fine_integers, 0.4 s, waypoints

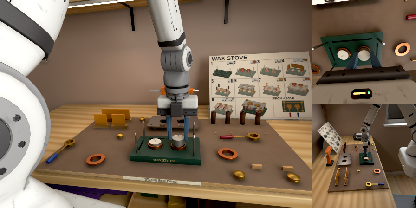R 482 -88 68, 0 0 -100, 14 -99 0, 37. Base. Camera -13 -204 329, 90 33 -30, 32 -94 -6
48197,-8797,6751,-31299,-2236,-11,3672,0,0,0

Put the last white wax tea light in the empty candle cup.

48102,-8811,5351,-31302,-2236,-16,3376,-9,0,0
